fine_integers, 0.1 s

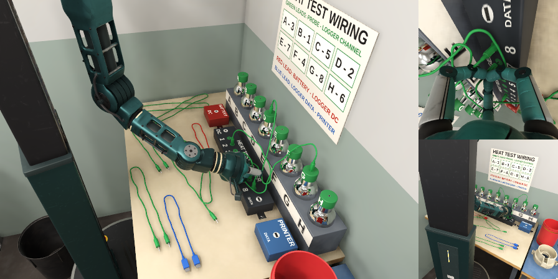R 406 -236 76, 73 7 -68, -41 84 -35, 0, tips 0 -10 137, 4 2 134, -10 6 138. Base. Camera -55 -745 797, 39 65 -65, 86 -51 1
40610,-23563,7632,-6834,22240,-2035,40,0,-1041,13740,353,204,13423,-954,551,13764,0,0,0

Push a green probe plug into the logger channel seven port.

40513,-23570,7400,-6789,22282,-1990,1746,0,1102,11888,-1847,-1096,11022,1647,-950,10862,1,1,-3
